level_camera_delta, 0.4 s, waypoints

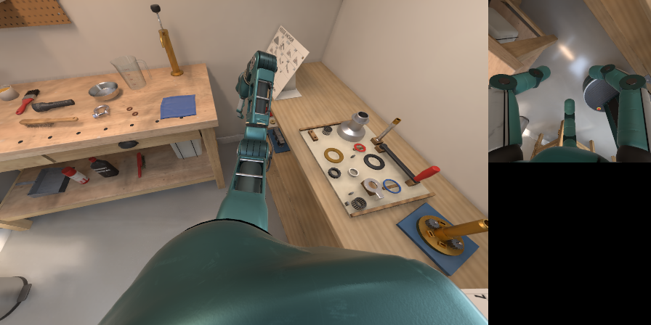R 13 456 591, -5 99 10, 47 11 -88, 64, tips 0 -40 152, 35 20 153, -35 20 152. Base. Camera 640, 0 82 57, 100 0 0

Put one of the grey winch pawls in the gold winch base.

R500502502500500500501t500500500i500501500m500500500 B551497420
